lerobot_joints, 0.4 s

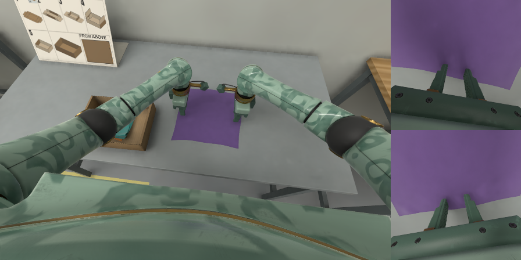R joints 56 17 -72 66 83 -96 -14, 506 -117 802, 0 0 -100, 100 0 0, 34. L joints 46 9 -49 64 70 -107 -20, 510 106 803, 0 -1 -100, -100 2 0, 34. Torso joints 383. Base. Head 7 63. Camera 114 8 1399, 45 5 -89, 12 -99 0
{"right_j1.pos": 56.4, "right_j2.pos": 16.8, "right_j3.pos": -72.1, "right_j4.pos": 66.2, "right_j5.pos": 83.2, "right_j6.pos": -95.7, "right_j7.pos": -14.0, "right_grip.pos": 30, "left_j1.pos": 46.2, "left_j2.pos": 9.0, "left_j3.pos": -49.3, "left_j4.pos": 63.9, "left_j5.pos": 69.9, "left_j6.pos": -107.4, "left_j7.pos": -19.7, "left_grip.pos": 31, "t1.pos": 382.8, "forward.pos": 0.0, "left.pos": 0.0, "turn_left.pos": 0.0, "pan.pos": 6.9, "tilt.pos": 63.0}

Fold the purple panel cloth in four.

{"right_j1.pos": 55.7, "right_j2.pos": 16.9, "right_j3.pos": -72.3, "right_j4.pos": 66.3, "right_j5.pos": 82.4, "right_j6.pos": -94.8, "right_j7.pos": -14.2, "right_grip.pos": 30, "left_j1.pos": 45.6, "left_j2.pos": 9.0, "left_j3.pos": -49.7, "left_j4.pos": 63.9, "left_j5.pos": 69.1, "left_j6.pos": -106.7, "left_j7.pos": -19.4, "left_grip.pos": 31, "t1.pos": 382.8, "forward.pos": 0.0, "left.pos": 0.0, "turn_left.pos": 0.0, "pan.pos": 6.9, "tilt.pos": 63.0}
